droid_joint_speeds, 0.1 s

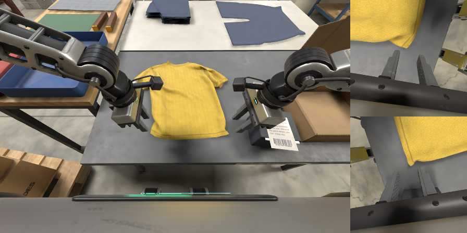R joints 102 65 -118 132 -93 62 -26, 317 -197 96, 0 21 -98, 100 0 0, 35. L joints 111 37 -127 129 -91 49 -4, 320 94 97, 0 -21 -98, -100 0 0, 35. Torso joints 411. Base. Head 0 58. Camera 109 0 469, 53 0 -85, 0 -100 0

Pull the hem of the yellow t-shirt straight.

[-0.20, -0.13, -0.05, -0.11, -0.18, -0.16, 0.06, 0.68, -0.20, -0.14, -0.05, -0.11, -0.22, -0.10, 0.12, 0.68, -0.002, 0.000, 0.000, 0.00, 0.00, 0.00]
